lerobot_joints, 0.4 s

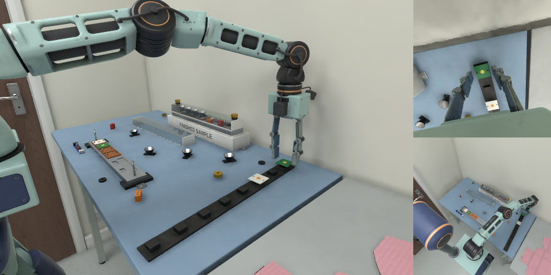R joints 5 76 -39 38 39 74 -31, 697 -197 45, 1 0 -100, 5 -100 0, 54. Torso joints 409. Base. Camera 97 -579 355, 59 73 -34, 77 -64 -4
{"j1.pos": 4.8, "j2.pos": 75.9, "j3.pos": -38.8, "j4.pos": 38.2, "j5.pos": 39.3, "j6.pos": 73.5, "j7.pos": -31.3, "grip.pos": 39, "t1.pos": 409.0, "forward.pos": 0.0, "left.pos": 0.0, "turn_left.pos": 0.0}

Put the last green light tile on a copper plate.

{"j1.pos": 4.9, "j2.pos": 76.7, "j3.pos": -38.5, "j4.pos": 38.0, "j5.pos": 39.3, "j6.pos": 72.7, "j7.pos": -31.3, "grip.pos": 39, "t1.pos": 409.0, "forward.pos": 0.0, "left.pos": 0.0, "turn_left.pos": 0.0}
